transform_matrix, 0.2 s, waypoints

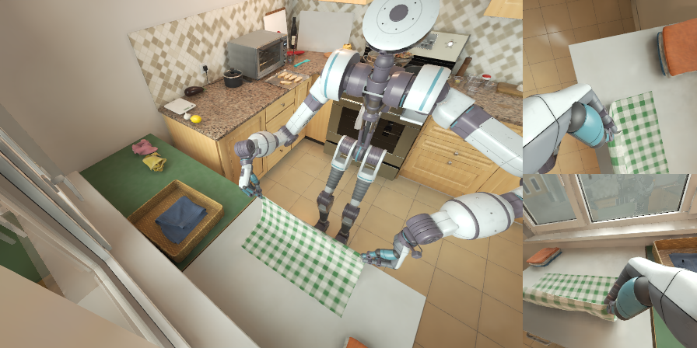R 595 -265 939, -11 64 -76, 99 0 -14, 0, tips 14 51 153, 26 60 154, 9 56 78. L 593 283 930, 36 -77 -52, 10 -52 85, 0, tips 15 -48 153, 28 -56 152, 9 -56 79. Base. Camera 1164 235 1859, -54 -45 -71, -61 79 -4
right matrix: 0.087 0.990 -0.109 0.595 0.769 0.003 0.640 -0.265 0.634 -0.139 -0.761 0.939; gripper: 0.000; thumb: 0.014 0.051 0.153; index: 0.026 0.060 0.154; middle: 0.009 0.056 0.078
left matrix: 0.927 0.100 0.360 0.593 0.357 -0.524 -0.774 0.283 0.111 0.846 -0.521 0.930; gripper: 0.000; thumb: 0.015 -0.048 0.153; index: 0.028 -0.056 0.152; middle: 0.009 -0.056 0.079
base: 0.000 0.000 0.000

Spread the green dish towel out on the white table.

right matrix: 0.088 0.990 -0.111 0.595 0.769 0.003 0.639 -0.265 0.633 -0.142 -0.761 0.939; thumb: 0.024 0.080 0.141; index: 0.031 0.034 0.141
left matrix: 0.928 0.103 0.358 0.593 0.356 -0.526 -0.772 0.284 0.109 0.844 -0.525 0.930; thumb: 0.023 -0.063 0.148; index: 0.029 -0.047 0.148; middle: 0.009 -0.055 0.079
